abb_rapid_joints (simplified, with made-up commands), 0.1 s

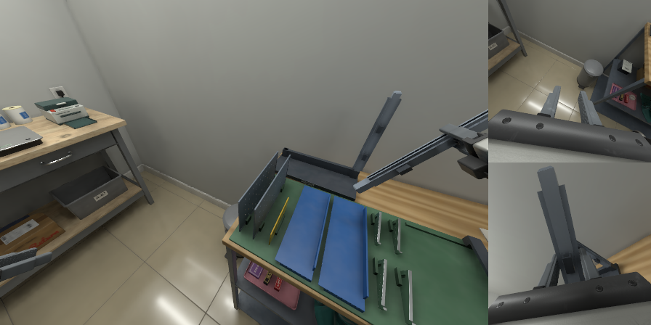R joints 59 131 -84 129 -42 -29 4, 346 -570 332, 92 -38 -6, -32 -67 -67, 36. L joints -24 43 35 119 -106 67 -28, 392 394 124, 67 -32 -67, -43 -90 0, 35. Torso joints 470. Base. Head -13 37. Camera 125 -20 508, 78 -18 -60, -23 -97 0
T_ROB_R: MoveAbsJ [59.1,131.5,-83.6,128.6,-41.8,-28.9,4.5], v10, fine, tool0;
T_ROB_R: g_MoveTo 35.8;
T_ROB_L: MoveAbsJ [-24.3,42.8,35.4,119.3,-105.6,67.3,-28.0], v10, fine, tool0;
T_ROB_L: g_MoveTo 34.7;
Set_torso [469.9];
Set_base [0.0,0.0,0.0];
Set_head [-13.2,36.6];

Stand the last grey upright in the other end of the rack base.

T_ROB_R: MoveAbsJ [58.9,125.6,-80.7,128.6,-36.3,-41.3,0.8], v300, fine, tool0;
T_ROB_R: g_MoveTo 25.7;
T_ROB_L: MoveAbsJ [-24.3,42.8,35.5,119.3,-105.5,67.3,-28.0], v10, fine, tool0;
Set_base [0.0,0.1,0.0];
